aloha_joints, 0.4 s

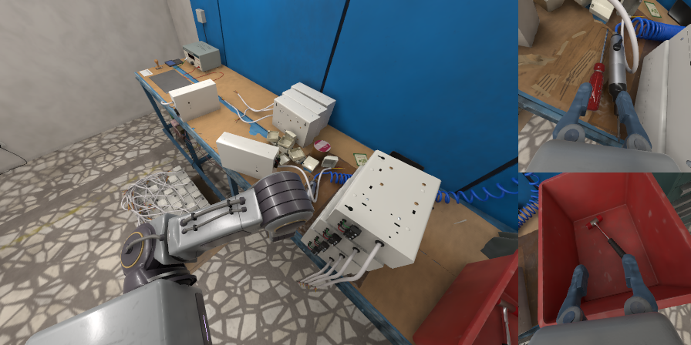R joints 112 -4 -49 55 -44 3 -156, 645 -314 224, 74 7 -67, 11 -99 1, 50. L joints 119 -10 -2 119 31 41 -120, 437 301 81, 70 36 -61, 54 -83 14, 36. Torso joints 553. Base. Head 67 53. Camera 189 68 713, 24 55 -80, 92 -40 0
[2.069, -0.179, -0.029, 2.078, 0.536, 0.713, -2.099, 0.50, 1.948, -0.066, -0.851, 0.956, -0.775, 0.045, -2.719, 0.69, 0.553, 0.000, 0.000, 0.000, 1.161, 0.930]

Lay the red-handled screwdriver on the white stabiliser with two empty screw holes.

[2.027, -0.172, -0.042, 2.047, 0.531, 0.727, -2.105, 0.50, 1.949, -0.066, -0.851, 0.956, -0.776, 0.045, -2.719, 0.69, 0.553, 0.000, 0.000, 0.000, 1.161, 0.930]
